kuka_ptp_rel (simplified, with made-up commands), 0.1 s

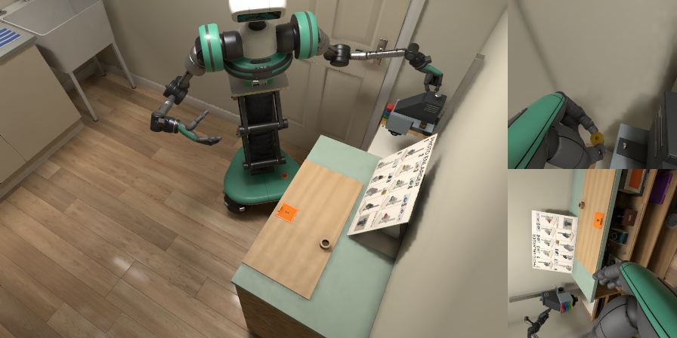R joints -10 37 30 114 115 -89 65, 346 -250 1103, -22 96 16, 71 27 -65, 96, tips 15 -12 123, 21 106 124, 4 106 125, -13 107 122, -28 104 102. L joints -22 40 69 88 37 -65 46, 232 795 986, 48 1 -88, -3 -100 -3, 6, tips 15 -32 124, 15 -61 126, 7 -45 63, -10 -43 56, -22 -42 51. Torso joints 317. Base. Camera 1292 -201 2064, -59 7 -81, 17 98 -4

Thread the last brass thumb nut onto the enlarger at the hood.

L: PTP_REL {A1 0.33, A2 0.17, A3 -0.54, A4 -0.18, A5 -0.32, A6 0.14, A7 0.34}
L: GRIP(0.0)
